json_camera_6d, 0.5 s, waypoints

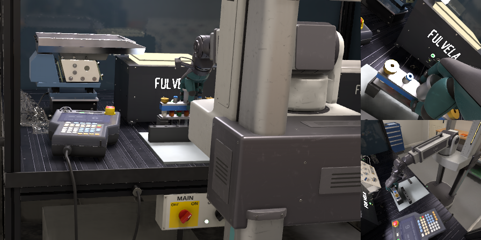R 21 -48 1918, -8 97 22, -28 -23 93, 24, tips 15 28 122, 23 66 123, 4 67 122, -8 29 64, -17 31 56. Base. Camera 509, 6 -97 -23
{"arm": {"position": [0.021, -0.048, 1.918], "rotation": [-0.956, -0.014, -0.292, -0.281, -0.233, 0.931], "gripper": 0.024, "thumb": [0.015, 0.028, 0.122], "index": [0.023, 0.066, 0.123], "middle": [0.004, 0.067, 0.122], "ring": [-0.008, 0.029, 0.064], "little": [-0.017, 0.031, 0.056]}, "base": [0.000, 0.000, 0.000]}

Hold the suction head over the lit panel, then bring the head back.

{"arm": {"position": [0.021, -0.042, 1.919], "rotation": [-0.956, -0.013, -0.292, -0.281, -0.233, 0.931], "gripper": 0.010, "thumb": [0.015, 0.037, 0.119], "index": [0.023, 0.061, 0.122], "middle": [0.005, 0.063, 0.121], "ring": [-0.008, 0.029, 0.063], "little": [-0.016, 0.031, 0.057]}, "base": [0.000, 0.000, 0.000]}
